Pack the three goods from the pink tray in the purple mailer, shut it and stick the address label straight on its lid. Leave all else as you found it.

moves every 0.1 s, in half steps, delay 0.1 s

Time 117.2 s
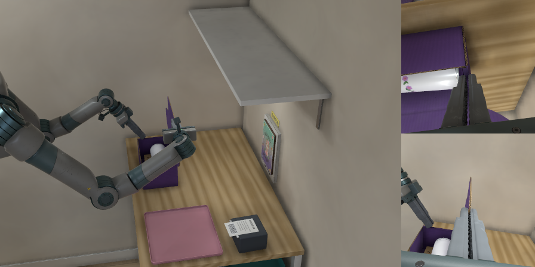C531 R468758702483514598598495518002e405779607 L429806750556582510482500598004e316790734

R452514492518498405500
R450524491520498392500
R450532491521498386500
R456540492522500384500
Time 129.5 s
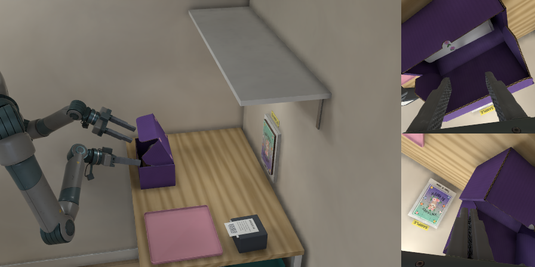C531 R431799684586539534452538579003e369800581 L421786720586552501517470594058e293792743

R509502484445456504500 L521446445545552543500
R514504496445456504500 L531450460545552543500
R515508506445456504500 L540454476545550543500
R516510513448456503500 L546454491544550540500
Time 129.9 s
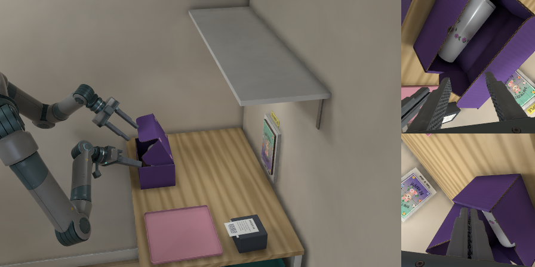C531 R432799681575553540434558548003e385793575 L424777710570571495551455573058e319777754

R515510515450458504500 L550456500544548540500
R515510515455462503500 L553458506542548539500
R511508513462470502500 L550462509538542535500
R507504508474478502500 L544466511532536529500e583386498
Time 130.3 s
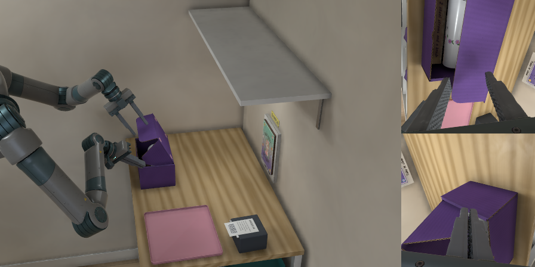C531 R436801683564566539425565512003e400784577 L433771709550586498579455542058e342755756

R503502504485486503500 L531474510524528522500e562404500
L521480507518520517500e542428498
R497498501497498501500 L511488506
L504492502505504503500
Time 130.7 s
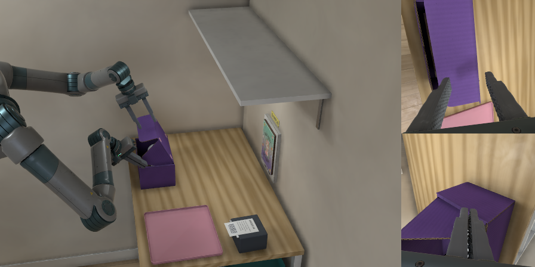C531 R437802684559572538424565496003e405780579 L440766711537593505591463519058e355738756

hold
hold
hold
hold
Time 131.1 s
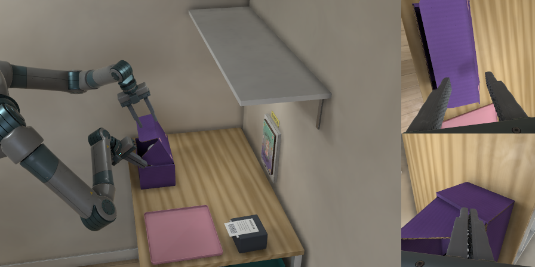C531 R437802685559572537424565496003e405780579 L440766711535593507592464517058e356736755

L498498499
R498500499
L500498500
hold
L498498499
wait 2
R492512507501502498500 L501518503499502506500
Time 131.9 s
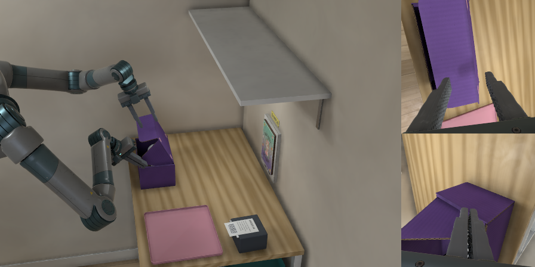C531 R437802684559572537424565496003e405780579 L441766711536593507592464517058e356736755

R489524512 L504536505497502514500
R490530515500502500500 L508548507497502519500
R498524512500502500500 L508546507496502516500
L508542507
